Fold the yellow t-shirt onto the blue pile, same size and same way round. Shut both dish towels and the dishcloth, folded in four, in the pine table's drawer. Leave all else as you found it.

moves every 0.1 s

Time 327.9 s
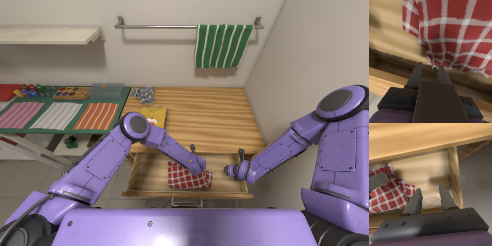C555 R566685300500595530600500500044e599556298 L523700317514591539401515500040e460587305 E500554

L494515514500500502500
L495516514500500502500
L496516512
L497516510
L498515509
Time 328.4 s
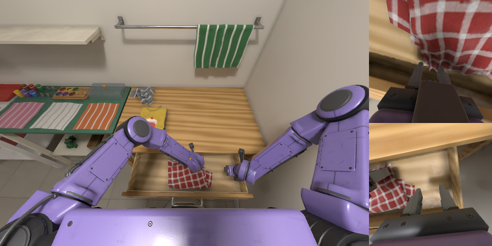C555 R566685300500595530600500500044e598556298 L521706322511591539401512500039e461592304 E500554

L499514507
L500513506
L500510504e500511496
L500507502
hold
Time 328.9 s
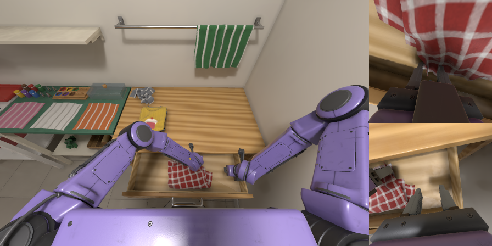C555 R566685300500595530600500500044e598557298 L521711325511592539401512500039e462596302 E500554

hold
L500501500
hold
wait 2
L498501501500500500493
L497501500500500500487
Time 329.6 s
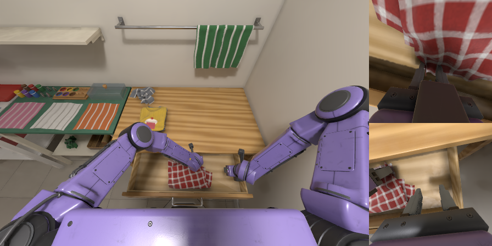C555 R566686300500595530600500500044e599557298 L521712325511591539401512500025e462597302 E500554

L495501500
L495501500500500500493
L495501500
L495501500500500500494
L495501500
